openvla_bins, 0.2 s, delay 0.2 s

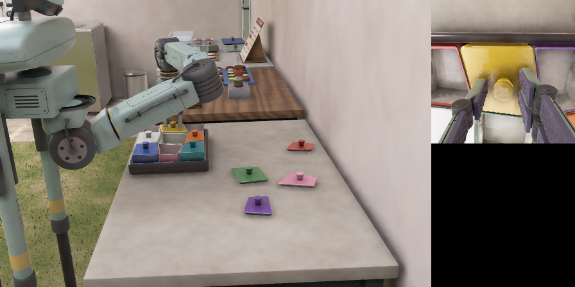R -146 -77 1662, 3 94 34, 100 -4 1, 36. Base. Camera 1409, -4 -94 -35

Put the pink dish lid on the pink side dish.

138 122 116 129 130 127 93 128 128 128
